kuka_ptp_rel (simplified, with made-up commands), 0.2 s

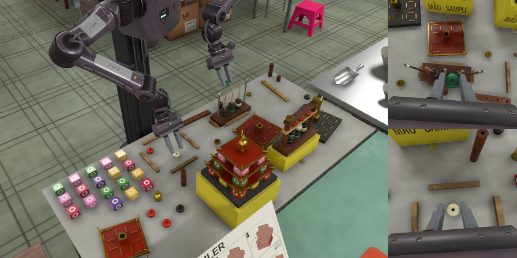R joints 85 87 -125 121 -28 -40 -56, 407 -388 867, 47 -17 -87, -35 -94 0, 31. L joints 95 12 -102 110 -71 -29 -15, 454 -57 998, 47 -17 -87, -35 -94 0, 27. Torso joints 791. Base. Camera 933 -1152 1812, -37 64 -67, 86 50 0

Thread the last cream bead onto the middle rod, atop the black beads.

R: PTP_REL {A1 0.02, A2 -0.03, A3 0.00, A4 0.11, A5 -0.08, A6 -0.15, A7 0.09}
L: PTP_REL {A1 -0.31, A2 -3.50, A3 0.55, A4 -4.73, A5 0.21, A6 0.89, A7 -1.13}
L: GRIP(0.0)
